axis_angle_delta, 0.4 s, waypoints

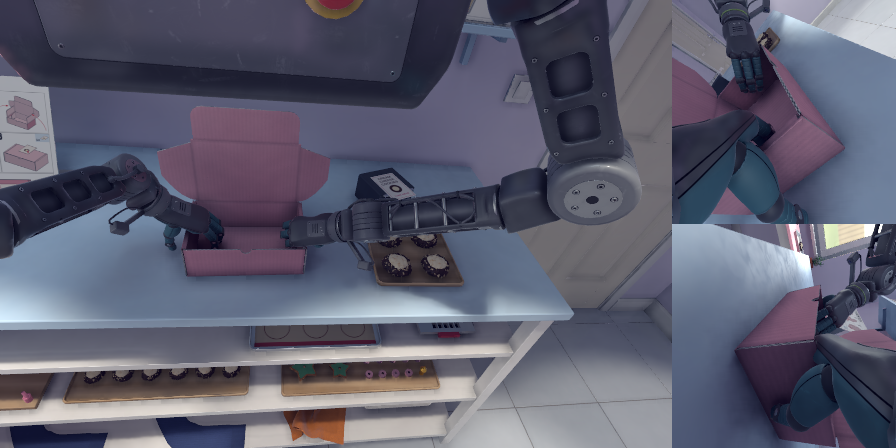R 252 -108 29, 65 6 -76, -3 100 6, 11, tips 15 33 124, 21 60 124, 5 60 124, -12 60 121. L 253 129 21, 22 4 -97, -4 100 3, 71, tips 15 -4 125, 21 -90 126, 4 -89 125, -13 -90 122. Base. Camera -376 -10 624, 74 -21 -64, -16 -98 13

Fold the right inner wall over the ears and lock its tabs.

right position: -0.4 0.1 -0.7; rotation: -0.07 -0.98 0.21 1.7; gripper: 1.1; thumb: -0.1 0.0 -0.1; index: 0.0 -0.1 0.0; middle: 0.0 0.1 0.0; ring: 0.0 0.1 0.0
left position: -0.1 0.1 -0.3; rotation: 0.99 -0.04 0.13 0.7; gripper: 7.1; thumb: 0.0 0.0 0.0; index: 0.0 0.0 0.0; middle: 0.0 0.0 0.0; ring: 0.0 0.0 0.0
base: 0.0 0.0 0.0
